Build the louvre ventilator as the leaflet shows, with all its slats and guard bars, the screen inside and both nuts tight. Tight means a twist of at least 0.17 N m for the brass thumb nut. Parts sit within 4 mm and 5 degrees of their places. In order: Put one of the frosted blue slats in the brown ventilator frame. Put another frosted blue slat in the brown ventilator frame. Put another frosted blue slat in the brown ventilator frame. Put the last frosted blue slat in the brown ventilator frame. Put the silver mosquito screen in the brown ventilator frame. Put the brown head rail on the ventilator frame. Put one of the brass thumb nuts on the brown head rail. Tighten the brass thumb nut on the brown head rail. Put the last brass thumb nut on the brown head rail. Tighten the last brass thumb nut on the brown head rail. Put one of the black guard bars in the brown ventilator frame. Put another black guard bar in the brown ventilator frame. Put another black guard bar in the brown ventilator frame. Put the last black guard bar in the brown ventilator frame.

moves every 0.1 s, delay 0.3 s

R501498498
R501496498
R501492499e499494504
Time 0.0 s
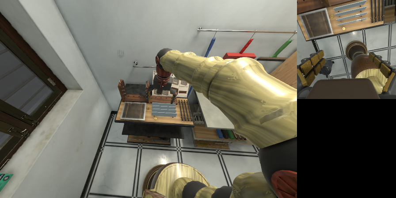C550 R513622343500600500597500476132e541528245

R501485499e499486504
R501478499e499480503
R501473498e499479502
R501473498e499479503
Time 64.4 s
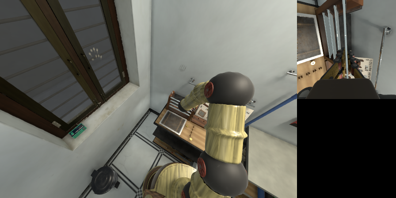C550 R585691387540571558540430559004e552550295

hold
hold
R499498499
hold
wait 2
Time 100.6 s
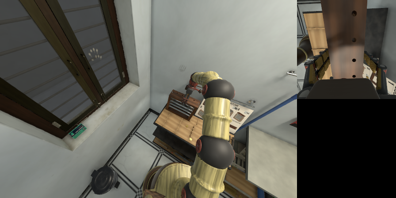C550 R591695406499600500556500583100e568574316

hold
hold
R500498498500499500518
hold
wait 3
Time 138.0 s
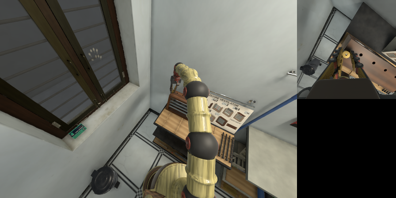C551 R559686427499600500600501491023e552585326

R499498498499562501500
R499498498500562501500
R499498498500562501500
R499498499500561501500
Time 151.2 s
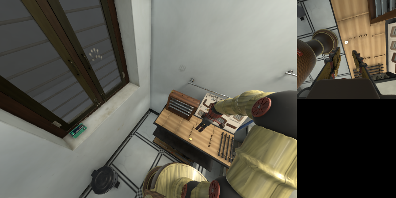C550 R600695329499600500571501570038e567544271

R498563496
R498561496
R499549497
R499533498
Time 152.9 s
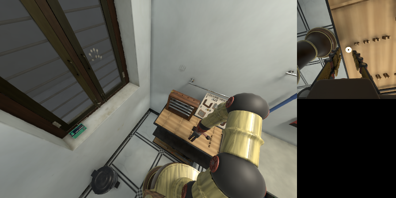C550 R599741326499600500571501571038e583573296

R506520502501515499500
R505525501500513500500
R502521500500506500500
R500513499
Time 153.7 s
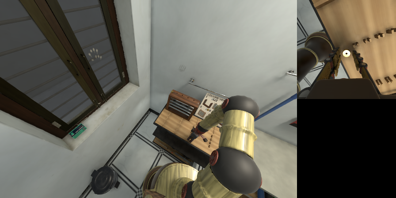C550 R601752327500600500581500558038e586582301

hold
R500500499
R500501499
R500502499
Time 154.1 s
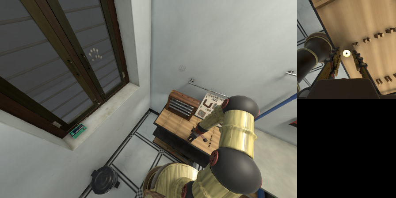C550 R601752327500600500582500558038e586582301

R500503500
R500503499
R500503499
R500502499
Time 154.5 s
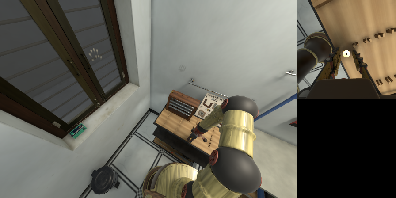C550 R601753327500600500581500558038e586583301

hold
R499499499
hold
hold
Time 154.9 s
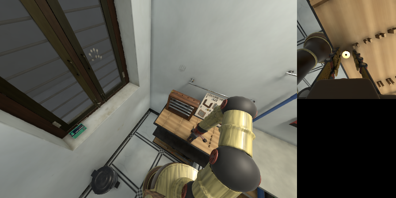C550 R601755327500600500582500558038e587585302

hold
hold
R499498498
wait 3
R500499499500500501480
hold
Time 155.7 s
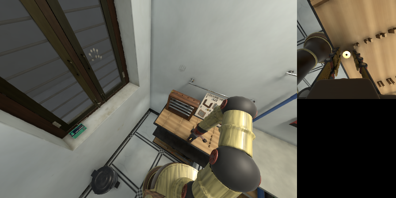C550 R601755327500600501581500558038e587585302

hold
hold
hold
hold
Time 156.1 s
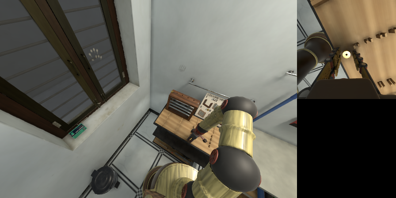C550 R601755327499600500582500558036e587585302

hold
hold
R499491500500499500495
R499477500
R500461501
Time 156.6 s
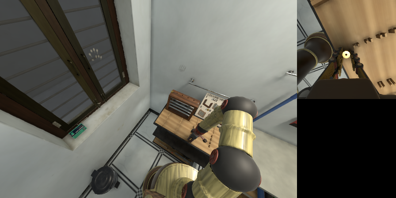C550 R601755327499600500582500558022e587585302

R500447500
R499439500499499500500
R500436501499497500500
R500437502499490501500
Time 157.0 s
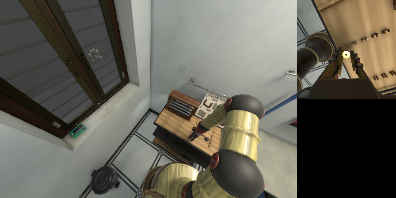C550 R601744327500600501581500559022e585578298

R501437502499482501500
R502436502499475501500
R502436502499471500500
R502436503499468500500
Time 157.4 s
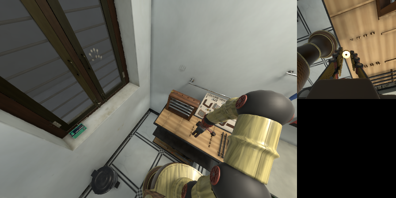C550 R601718328499600501575500567022e577559286

R503436505499467500500
R505440514499466501500
R507447527500464501500
R510460541500464501500
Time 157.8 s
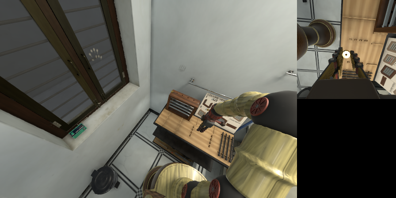C550 R602692330500600500540500591022e569545271

R512476552500466500500
R513489558500469500500
R513496561501472500500
R512498560501474500500
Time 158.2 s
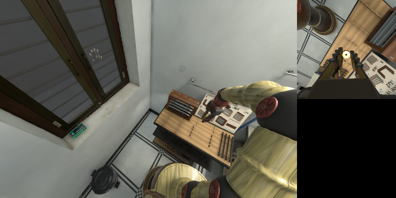C550 R606673343499600500491500600022e566540268

R512498558502474500500
R511498556502475500500
R510499552502477500500
R508500541502482500500
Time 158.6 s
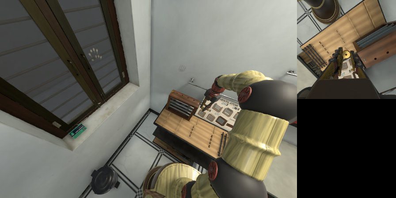C550 R611671367499600498452501588022e571549284

R506499526502489500500
R503498512501495499500
R500497504501497499500
hold
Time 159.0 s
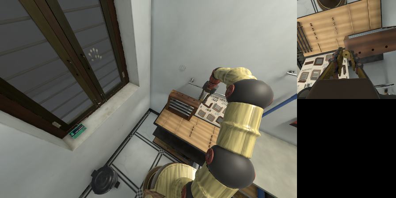C551 R615672387498600499428500570022e576560298

R499498500
hold
hold
hold
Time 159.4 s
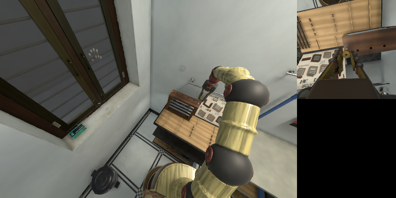C550 R616671390499600500426500567022e576562300

R500509499
R500519499
R499523499
R499518500
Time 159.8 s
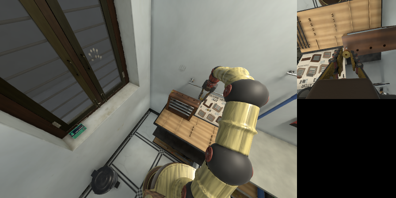C550 R616672390499600500426500567022e576562300

R499510500
R500503499
R500499498
hold
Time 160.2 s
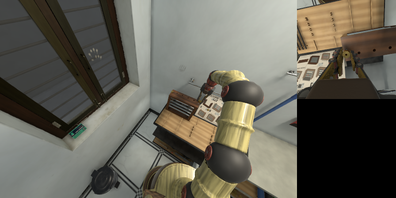C550 R616681390499600499426500567022e577565303

hold
hold
R499499499
R498501499
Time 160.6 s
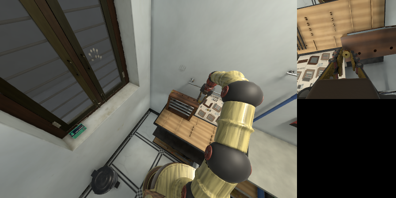C550 R616682390499600500426500567022e578566303

R498502499
R499502499
R500501499
R500501499
R499501498
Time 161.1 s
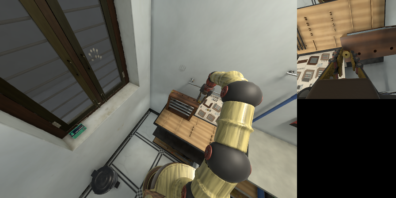C550 R615683390499600500426500567022e578566304

R499502498
R499503498
R499505499
R499498499
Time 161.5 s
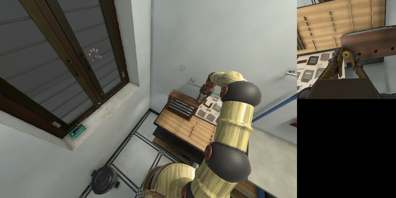C550 R616684390499600500426500567022e578567304

hold
hold
hold
hold
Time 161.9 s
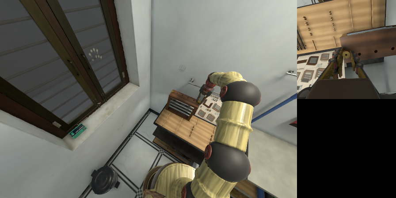C550 R616684391499600500426500567022e578567305

hold
R500497498501500500500
R500497497
R500496496
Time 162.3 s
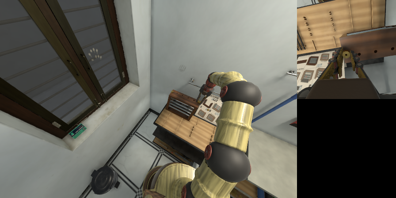C550 R615684390499600500426500567022e578567304

R500497497
hold
R499501499
R499501499
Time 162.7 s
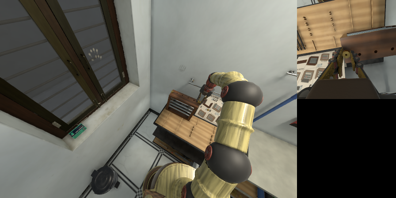C550 R615684390499600501426499567022e578566303

R499502499
R500502499
R500503498
R500502498
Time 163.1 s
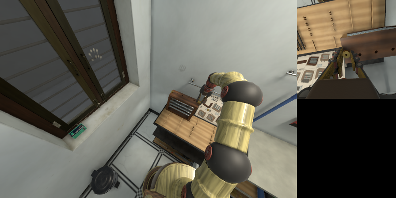C550 R615684390499600500426499567022e578566303

R500501499
R500500499
hold
hold
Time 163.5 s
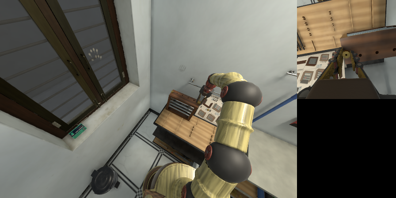C550 R616686390499600501426499567022e578567304

R500498498
hold
hold
hold
hold
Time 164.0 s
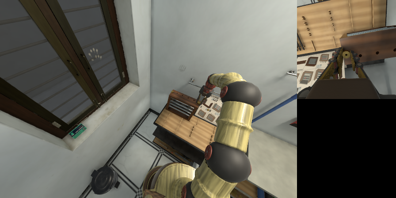C550 R616686390499600500426499567022e578567304

hold
R500498498500525500500
R500498498500549501500
R500498498500560501500
R499498498500561500500
R499498498499561500500
R499498498499561501500
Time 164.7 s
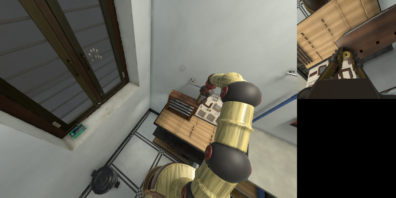C550 R616687390499600501462499593022e578567304

R499498498500561501500
R499498498500561500500
R499498499500561500500
R499498499500561501500
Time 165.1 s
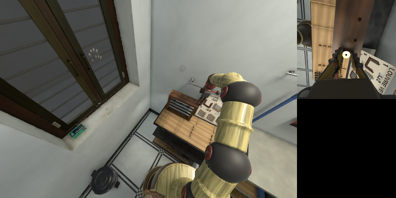C550 R616687390499600501548500588022e578567304

R499498499500560501500
R499498499500560501500
R499498499500561501500
R499498499500561501500
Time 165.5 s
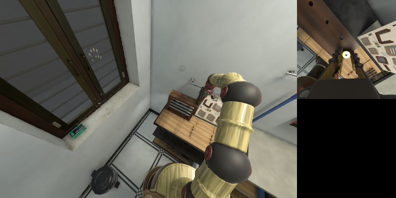C550 R616687390499600501598501518022e578567304

R499498499500561501500
R499498500500561501500
R499498500500561500500
R499498499500561500500
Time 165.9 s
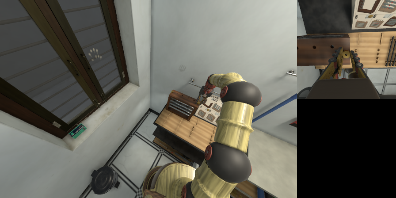C550 R616687390499600500577501436022e578567304

R500498499500561500500
R500498499500561500500
R500498499500561500500
R500498499500561500500
